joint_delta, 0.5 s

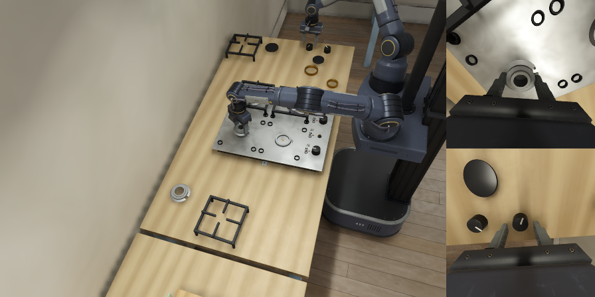R joints 38 39 20 88 -39 53 -92, 481 -414 864, 0 0 -100, 100 3 0, 52. L joints 16 60 25 50 -42 76 -114, 641 291 900, -1 0 -100, -84 54 0, 57. Torso joints 520. Base. Camera 201 1274 2180, 30 -53 -80, -93 -35 -12

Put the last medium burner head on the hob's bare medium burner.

R502529489502482469512500 L505511496505497483502485
